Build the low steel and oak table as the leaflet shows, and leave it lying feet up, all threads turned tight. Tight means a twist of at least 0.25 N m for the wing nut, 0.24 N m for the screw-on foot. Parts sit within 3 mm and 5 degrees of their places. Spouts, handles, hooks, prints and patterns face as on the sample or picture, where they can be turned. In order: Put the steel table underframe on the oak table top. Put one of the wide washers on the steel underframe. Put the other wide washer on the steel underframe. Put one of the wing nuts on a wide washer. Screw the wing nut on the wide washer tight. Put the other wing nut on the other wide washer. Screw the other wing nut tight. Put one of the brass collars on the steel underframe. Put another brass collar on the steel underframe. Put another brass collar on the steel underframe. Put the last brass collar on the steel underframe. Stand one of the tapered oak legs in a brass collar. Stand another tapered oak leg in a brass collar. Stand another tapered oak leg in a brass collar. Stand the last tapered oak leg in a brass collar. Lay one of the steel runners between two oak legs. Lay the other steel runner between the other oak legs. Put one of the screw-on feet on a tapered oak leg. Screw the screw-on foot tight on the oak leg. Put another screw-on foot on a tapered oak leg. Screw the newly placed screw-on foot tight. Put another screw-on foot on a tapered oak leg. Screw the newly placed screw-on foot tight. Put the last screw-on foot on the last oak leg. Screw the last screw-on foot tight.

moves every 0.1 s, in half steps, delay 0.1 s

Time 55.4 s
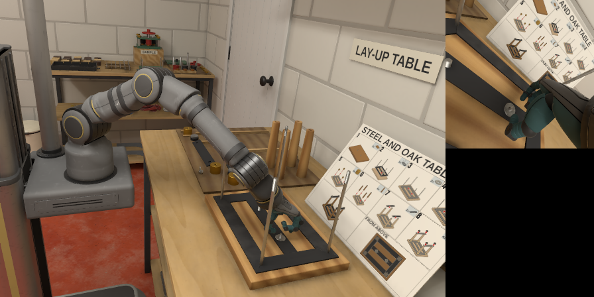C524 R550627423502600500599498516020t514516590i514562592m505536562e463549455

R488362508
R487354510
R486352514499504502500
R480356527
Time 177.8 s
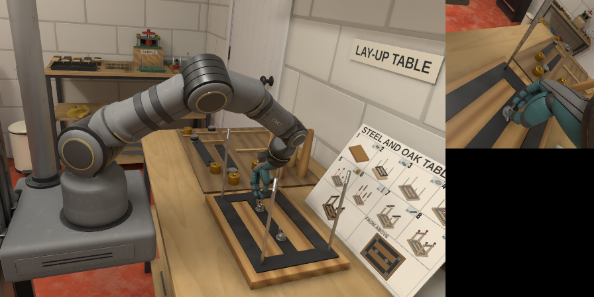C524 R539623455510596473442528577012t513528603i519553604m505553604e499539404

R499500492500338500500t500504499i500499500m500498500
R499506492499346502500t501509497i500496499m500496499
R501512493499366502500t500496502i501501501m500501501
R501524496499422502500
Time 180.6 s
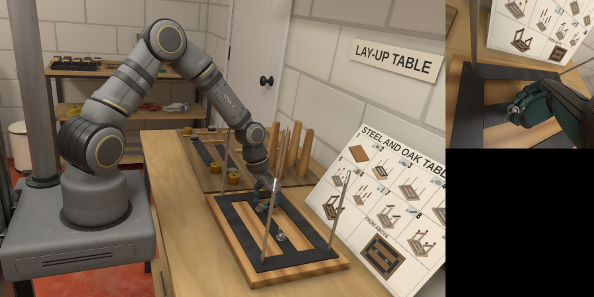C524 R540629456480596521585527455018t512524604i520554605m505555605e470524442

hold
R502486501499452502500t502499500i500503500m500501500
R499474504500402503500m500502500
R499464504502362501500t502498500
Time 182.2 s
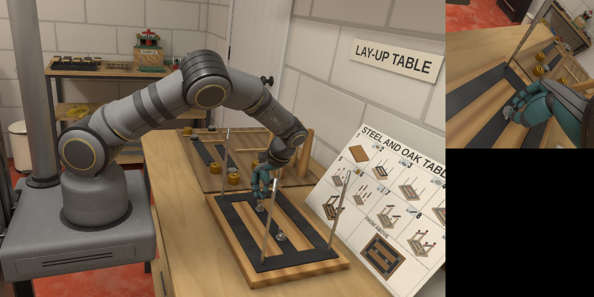C524 R539623455510596473442528576012t513529603i520553605m505554604e498537406

R499500492499338502500t500496501
R501506493499346502500
R502514494499366502500
R503524497499424502500
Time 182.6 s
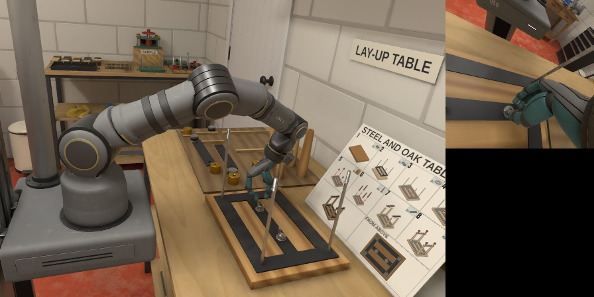C524 R539623454527596490404528506016t513525604i520554605m505554605e500542411

R500532500500488500500
R499530502500558500500
R499524504500606500500
R499514504500636500500
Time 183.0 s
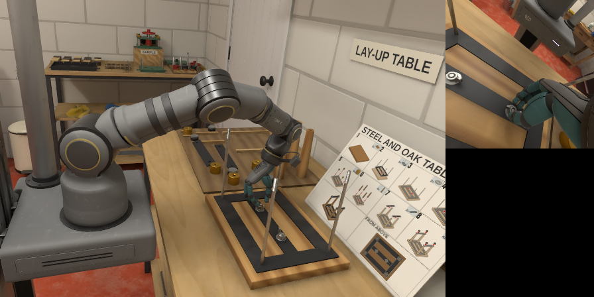C524 R539628454528596492404528499017t513525604i520554605m505554605e501544411

R500506506500648500500
R500502506500652500500
R503500505502654501500
R506500505503654500500
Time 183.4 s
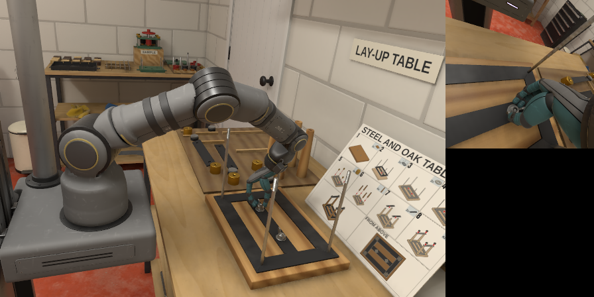C524 R539629455514596474431528567018t512524604i520554605m506555605e499540407

R507498504503654500500m500499500
R507498501500654500500
R507498501500654500500
R508500499500654500500
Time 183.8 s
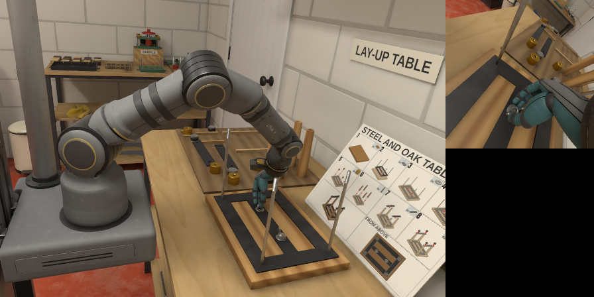C524 R539629455491596472503528596018t512524605i520554605m506555605e493531406

R507500498501654498500t502502500m499498500
R508500496501654498500
R507500495501654498500
R505498494501654498500
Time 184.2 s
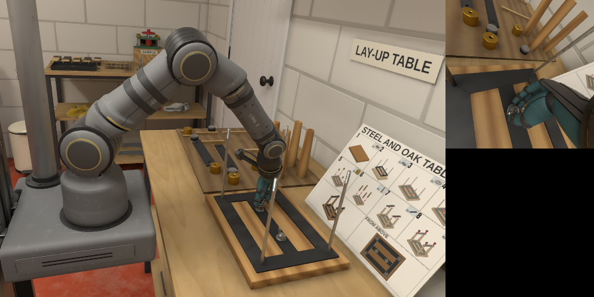C524 R539630456473596488573528562017t512524605i520554605m505555606e484523417

R505498494501654498500
R504496493500654497500
R505492494500638497500t501498500i500502500m500501500
R503482497498558496500t501497500i500503500
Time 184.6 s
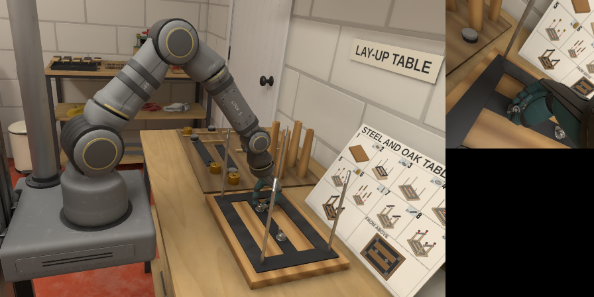C524 R540630456473595513595529488017t513525605i520554605m505555606e473522437

R502472501498466499500t501497500m500502500
R499464504498390499500t501498500m500501499
R499462504500354500500
R499468504500340497500t499500500
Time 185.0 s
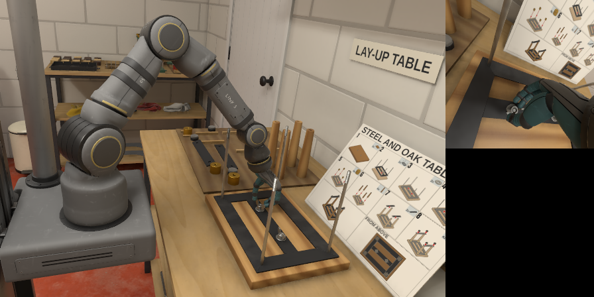C524 R539627456471595509596529500022t514522605i520557605m505557605e475519428

R499476504501334498500t499500500
R499486504501332498500
R497492503503332500500
R496494502504332501500
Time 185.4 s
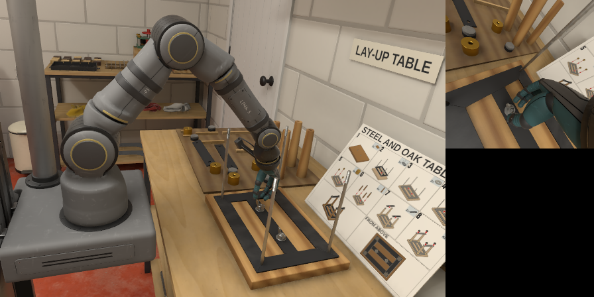C524 R539624456476595482562529573023t513521605i520557605m505557605e485522412

R496496499504334501500t500503500i500497500m500498500
R495496496504336501500t500505499i500498499m500499500
R497498495503336503500t501513497i500494499m500495499
R496498492502336501500t500502500i500499500m501500500
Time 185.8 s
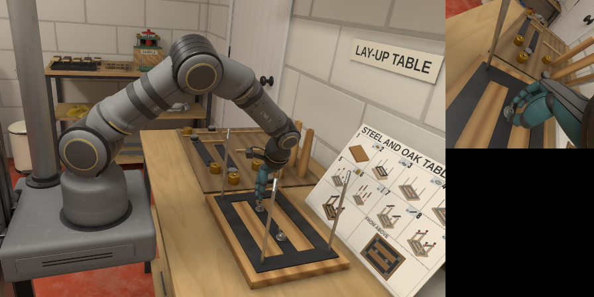C524 R539623455498596471481528594018t513524604i520555605m505556605e494531407

R498500493502336501500t500507498i500496499m500497499
R499500492500336500500t499495502i500501501m500500501
R499500492500338500500t499496501
R501506493499346502500i500502501
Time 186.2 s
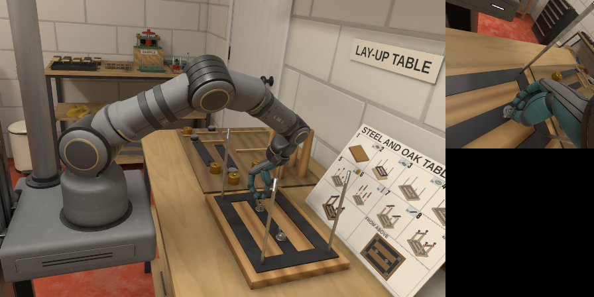C524 R539623454521596480415528544012t513529604i520553605m505554605e498539411

R501514493499366502500t500497500
R501524496499422502500
R500532500500488500500
R499530502500558500500
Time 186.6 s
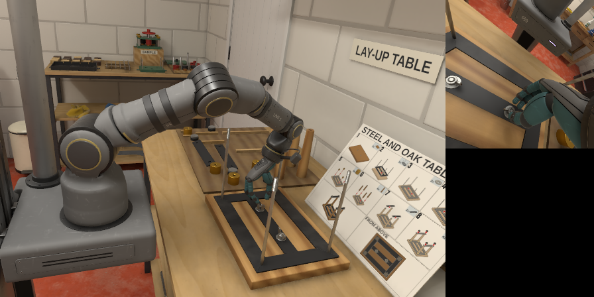C524 R539625454528596496405527484017t512525604i520554606m505554605e500542414

R499524504500606500500
R499514504500636500500
R500506506500648500500
R503502505500652500500
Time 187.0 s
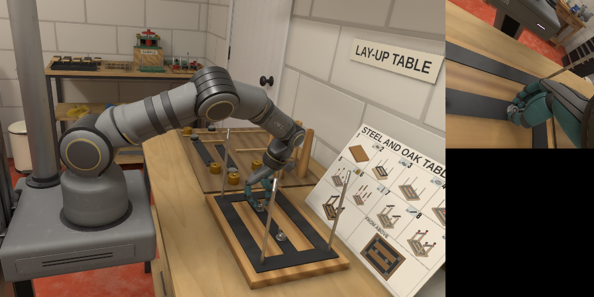C524 R539629454523596482410528534017t512524604i520554606m505554605e500541411

R505500507500654500500
R506500505502654501500t501501500
R507500504503654500500
R507500501501654498500
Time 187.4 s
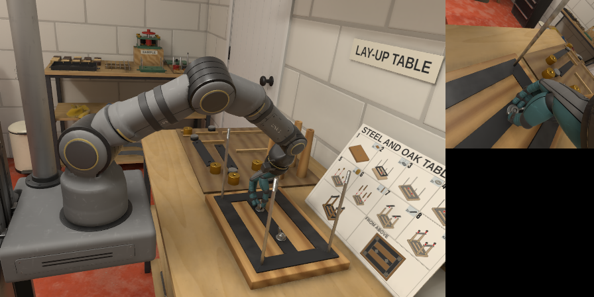C524 R539629455502596471464528589018t512523604i520554606m506554605e496534407

R508500499500654500500t501502500
R508500499500654500500
R508500496501654498500t502502500
R507500495501654498500t502502500
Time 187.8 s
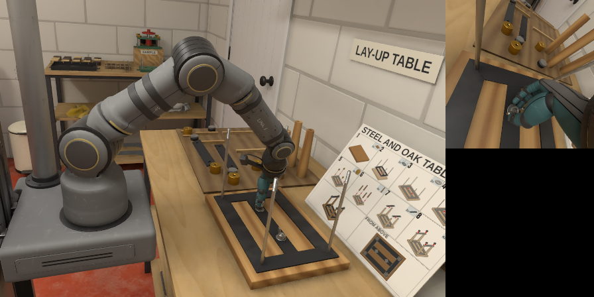C524 R539630456480596478542528586018t512524605i520554606m506554605e489526411

R507500495501654498500t502502500
R505498494501654498500m500499499
R505498494501654498500
R505496494500654497500m499499499
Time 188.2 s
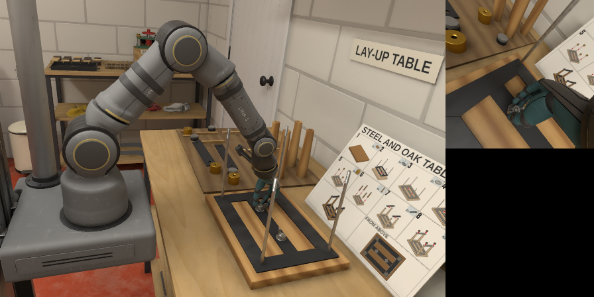C524 R539630456470595500592529527017t513525605i520554606m506555605e478521428

R505494494500646497500
R504492495498608496500m499498500
hold
hold
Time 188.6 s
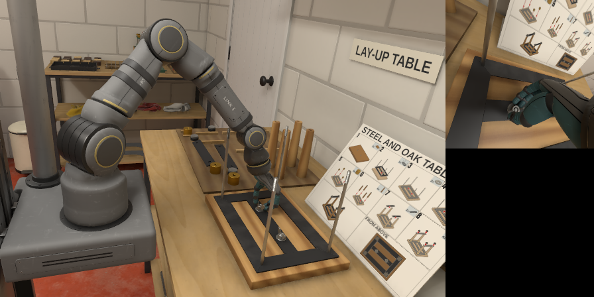C524 R540630456478596520587528460017t513525605i520554606m505555605e468525444

hold
Rm500497499
hold
R501498498500492500500t501499499i500502500m500499499
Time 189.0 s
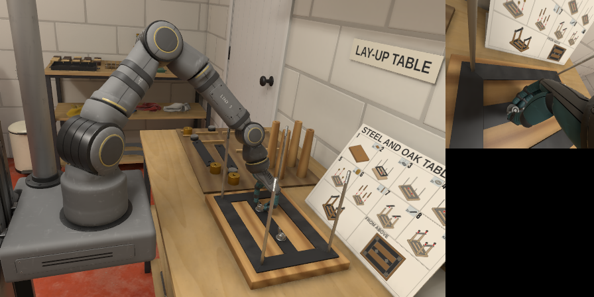C524 R540629455480596520585527454017t513524605i520554606m505555605e468526445

R502488501500452503500t501498499i500503500m500501499
R500476503500404503500t501497499
R499466504502364501500m500502500
R499462504501344498500t499499501
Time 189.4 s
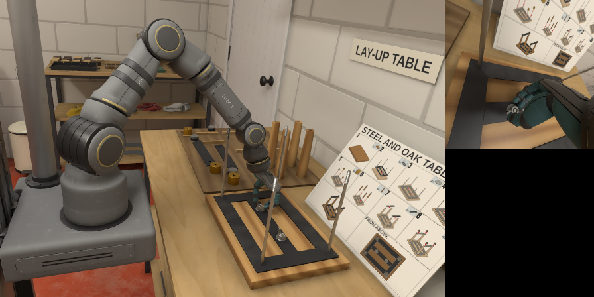C524 R540628456474596514594529480021t513522604i520556606m505555604e472521435

R499466504503338497500
R499476504503336497500
R499486504504334498500
R497492503503334500500e562540429
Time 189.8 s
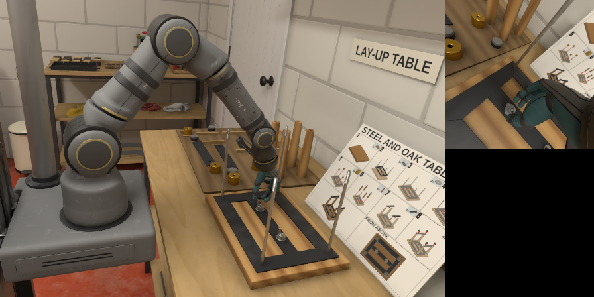C524 R539624456473595489576529558022t513522605i520557606m505556605e482520416

R496494502504334501500
R494496498504334501500t500503500i500497500m500498501
R495498496503334503500t500505499i500497499m500499500
R495498493502336501500t501511498i500495499m500497499
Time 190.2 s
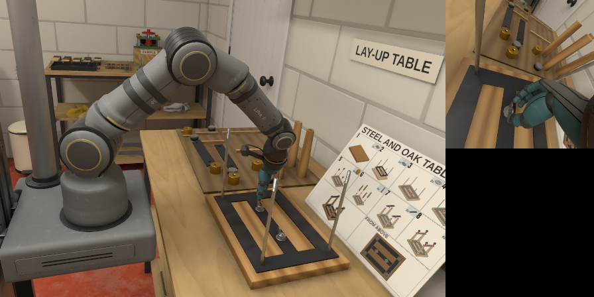C524 R539623455491596472502528596020t513523605i520556606m505556605e491528410

R496500492502336501500t500501500i500499500m500499500
R496500492500336500500
R499500492500336500500
R499500492500338500500
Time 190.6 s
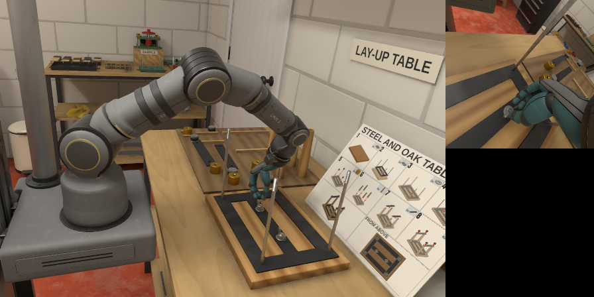C524 R539623454516596476426528562015t513526605i520554605m505555605e497536412

R501506493499346502500
R502512494499366502500
R501524496499424502500
R500532500500488500500
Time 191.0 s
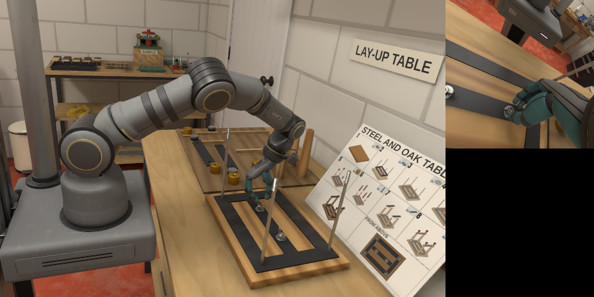C524 R539624454528596494404528490017t513525605i520554605m505555605e498540416

R499532502500558500500
R499524504500606500500
R499514504500636500500
R500506506500648500500
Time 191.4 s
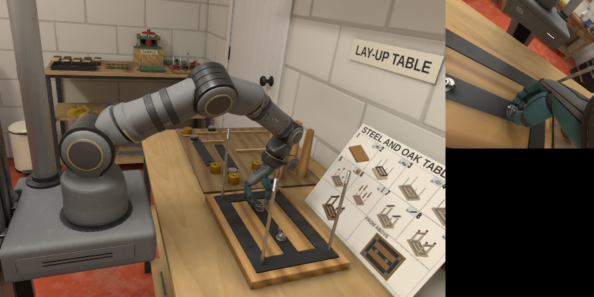C524 R539629454526596487405528516017t513525605i520554605m505555605e499541415

R503502505502652501500
R503498505503654500500
R506498505503654500500m500499500
R506498502500654500500
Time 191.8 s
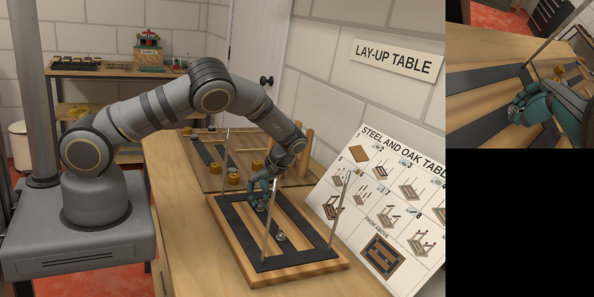C524 R539630455508596472447528580018t512524605i520554605m505555606e496535410

R507500501500654500500t501501499m500498499
R507500501500654500500
R508500499500654500500t502501499
R507498498501654498500
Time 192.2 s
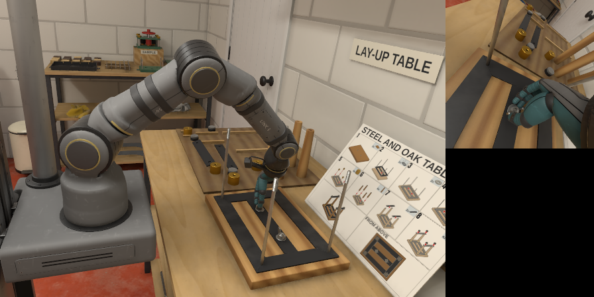C524 R539630455485596475523528593018t512524604i520554605m506555605e490527411

R508498496501654498500
R507498495501654498500
R505498494501654498500t502501500m500498500
R504498493501652498500
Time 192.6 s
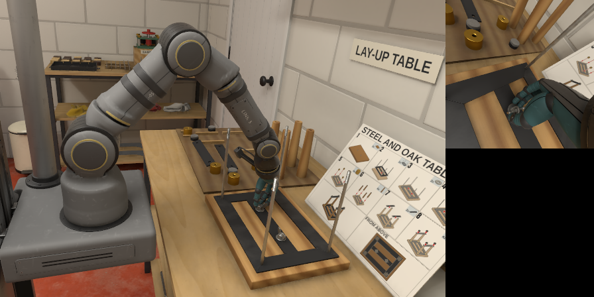C524 R539630456471595494584529545017t512524604i520554605m506555605e481522424

R504498493500652497500
R504494493500638497500t501497501i500503500m499501500
R503482497497558497500
R500472503498466499500t501496501
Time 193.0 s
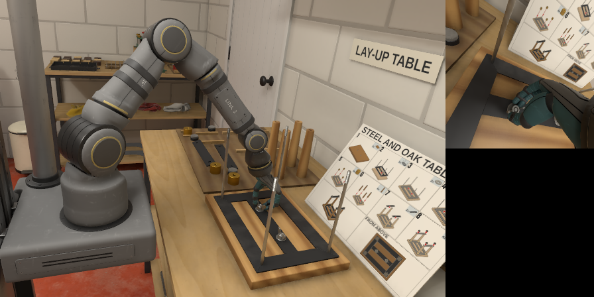C524 R540630455475595517592529473019t513524604i520555605m506555606e470524442

R499464504498390499500m500501499
R499462504500354500500t500499500e550466375
R500468506501340498500
R500476506501334498500t499501500
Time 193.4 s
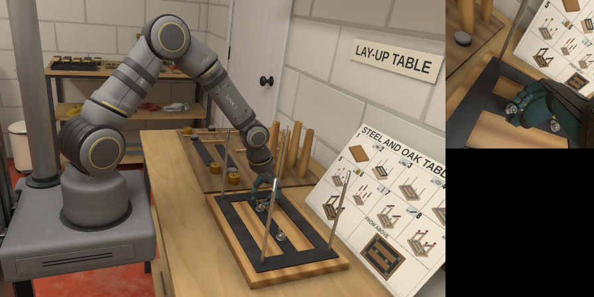C524 R539625456470595502594529520023t514521605i520557605m505557605e476519426

R499486504504332498500
R497492503504332498500m500500501
R494496500504334501500
R496496499504334501500t499503500i500497500m500498501
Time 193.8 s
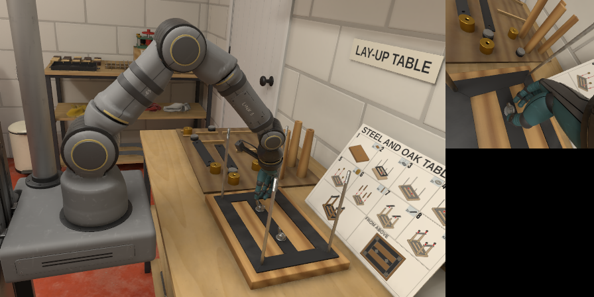C524 R539624456480596478543529585023t513522605i520557605m505557605e486523414

R495498496502336501500t500505499i500498500m500499500
R495498493502334501500t500510498i500495499m500496499
R496498492502336501500t500501500i500499500m500498500
R496498492502336501500e531546526
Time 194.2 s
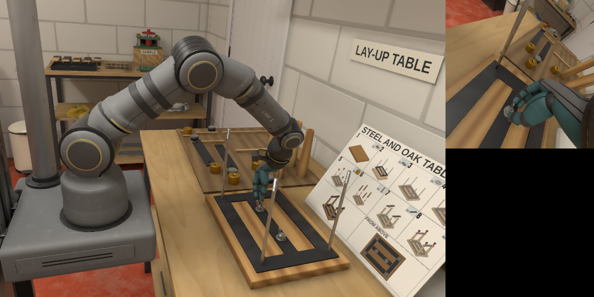C524 R538623455504596471460528587014t513528604i520553605m505555605e493532412

R499500492502336501500
R501500493500338500500t500498500
R501506493500346500500
R502514494499366502500
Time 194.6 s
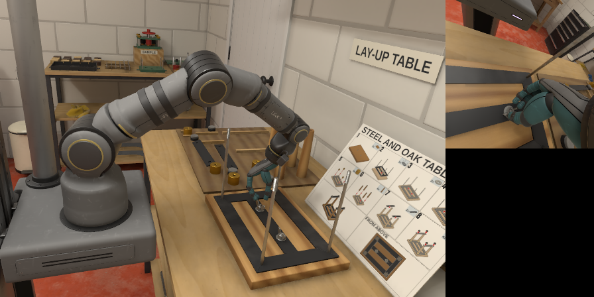C524 R539623454525596485407528525016t513525605i520554605m505554606e496537417

R500524497499424502500
R501532498499488502500
R499530502500558500500
R499524504500606500500
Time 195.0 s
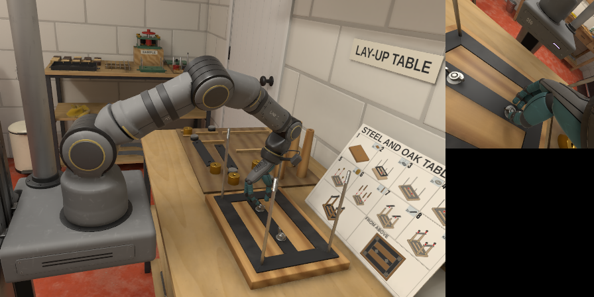C524 R539627454528596495405527488017t513525604i520554605m505554606e498540419

R499514504500636500500
R500506506500648500500
R503502505500652500500
R503500505500654500500m500500499
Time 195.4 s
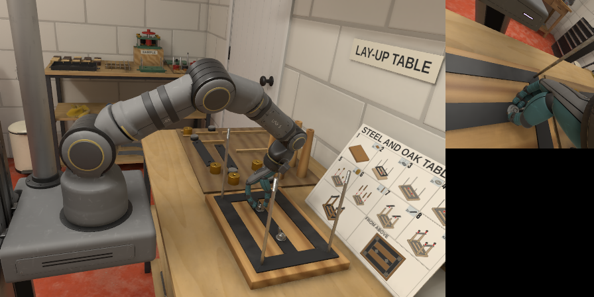C524 R539630454519596478419528552018t512524605i520554605m505555606e497538415

R506500505500654500500
R506500502500654500500m500499499
R507500501501654498500
R507500501501654498500
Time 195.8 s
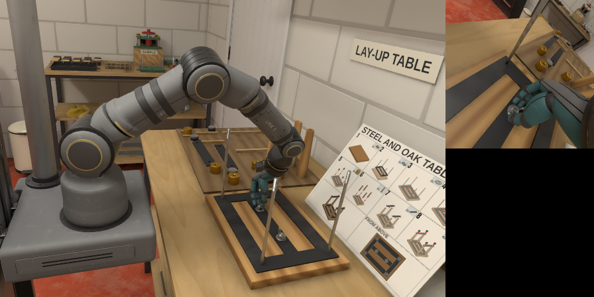C524 R539630455496596471484528594018t512524605i520554605m506555605e492531413

R508500499501654498500
R507500498503654500500t502501500
R508500496501654498500
R507500495501654498500t502502500
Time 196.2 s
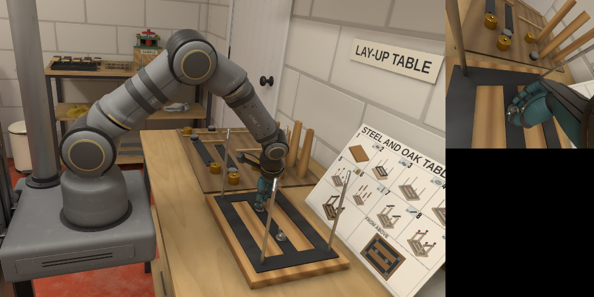C524 R539630456476596483559528576018t512524605i520554605m506555605e485524418

R505498494500654500500m499498501
R504498493500654500500
R504498493500654497500e415526645
R504496493500646497500e416544641
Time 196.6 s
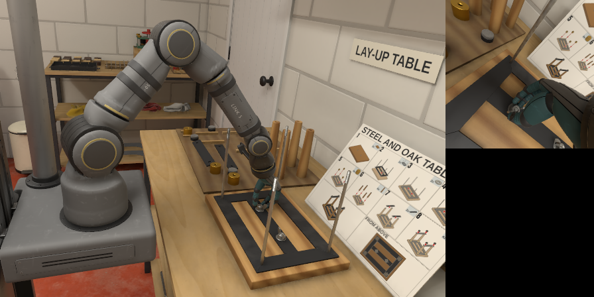C524 R539630456470595506595529508017t513525605i520554605m505555606e474523436

R504494495498606496500t500499500
R503494497498562496500t499499500
Rm500499499
hold
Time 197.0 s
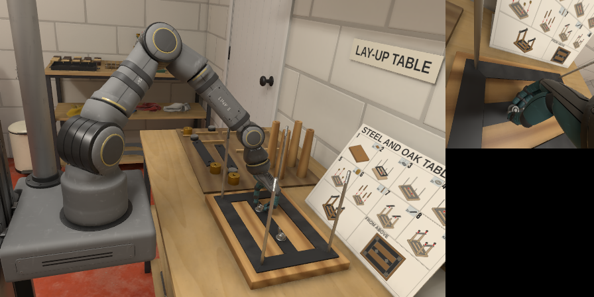C524 R540630455480596521585528456018t512524605i520554605m505554606e466528449

hold
Rm500498499
R500496500500492500500t501499500i500502500m500500499
R499488502499450502500t501497500i500503500m500502499
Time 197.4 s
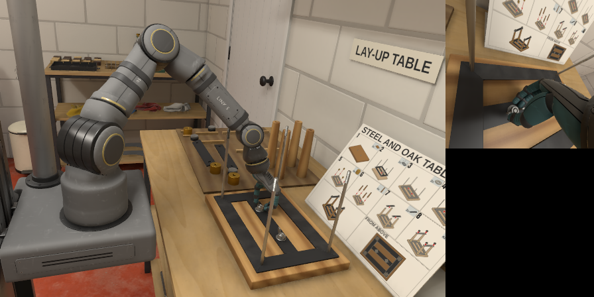C524 R540630455481596521585527454018t512524605i520554605m505554606e465528449

R499476504500402503500
R499466504500364503500
R500460503501346498500m500501500
R500466503503338497500
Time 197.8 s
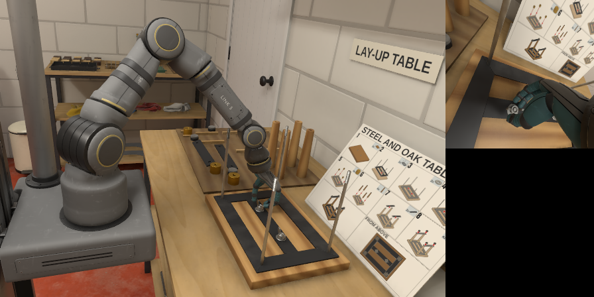C524 R539627456471595508596529499023t513521605i520557606m505556605e473521433

R500476503503334497500
R499486504503334500500
R497492503503334500500e560532438
R496496502504334501500e558542460
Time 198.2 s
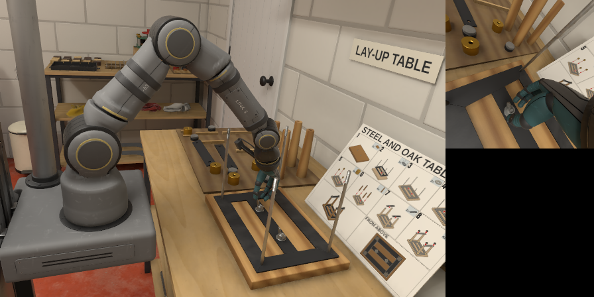C524 R539624456476595483561529574023t513521605i520557606m505557605e483522418

R494498498504334501500t500503500i500497500m500498501
R494498495503334503500t500505499i500497499m500499500
R495498493502336501500t501513497i499494499m500495499
R495498493502336501500t500503500i500498500m500499500
